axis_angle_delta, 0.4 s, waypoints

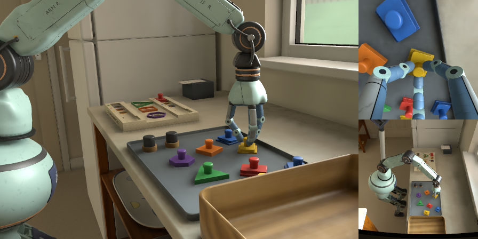R 516 -223 39, 0 0 -100, 67 -74 0, 19, tips 0 -16 147, 15 9 147, -16 10 147. Base. Camera 43 -945 321, 36 90 -26, 92 -38 -5

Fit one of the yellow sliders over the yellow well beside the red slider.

position: 0.0 0.0 0.5; gripper: 0.1; thumb: 0.0 1.2 -0.6; index: -1.3 -0.8 -0.6; middle: 1.5 -0.8 -0.8
base: 0.0 0.0 0.0
